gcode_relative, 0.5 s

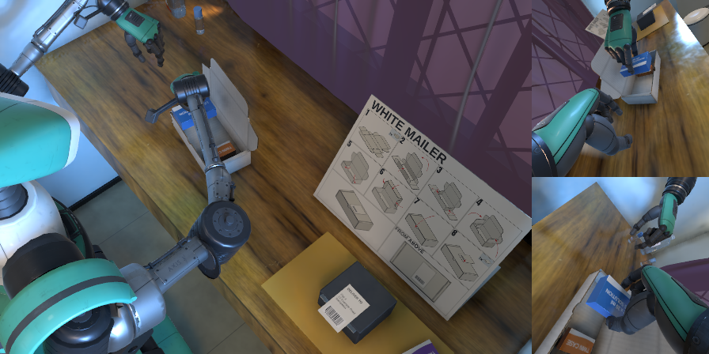R 515 231 124, 26 -2 -97, 10 99 1, 34, tips 15 11 125, 16 76 125, 6 45 62, -10 43 56, -22 42 51. L 509 422 139, 6 -12 -99, -48 87 -13, 25, tips 15 -20 124, 15 -74 125, 6 -44 74, -10 -40 66, -22 -39 59. Base. Camera 120 -596 1185, 33 44 -84, 80 -60 0

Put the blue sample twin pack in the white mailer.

T1 G91 G1 X16.1 Y0.6 Z-75.1 A0.0 B0.0 C0.0 S19.0
T2 G91 G1 X0.0 Y0.0 Z0.0 A0.0 B0.0 C0.0 S24.8
